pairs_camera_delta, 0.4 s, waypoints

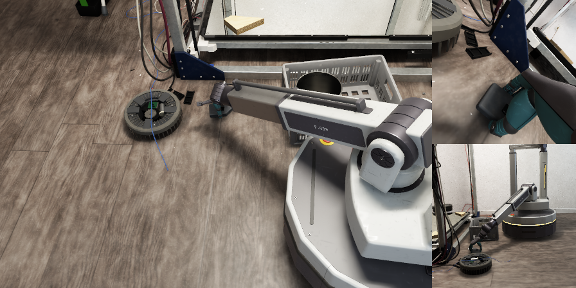R 14 -154 1653, 11 59 80, -10 -80 60, 66, tips 16 5 123, 21 86 123, 4 87 123, -13 89 119, -28 84 106. Camera 1239, -11 -60 -79

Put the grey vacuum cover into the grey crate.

position x=-2 y=-12 z=-16 rotation rx=+0.1 ry=+0.1 rz=-0.1 grip=-15 thumb thumb_x=+2 thumb_y=+47 thumb_z=-13 index index_x=-1 index_y=-25 index_z=-1 middle middle_x=+1 middle_y=-15 middle_z=-2 ring ring_x=+1 ring_y=-7 ring_z=+0 little little_x=+0 little_y=-2 little_z=+1
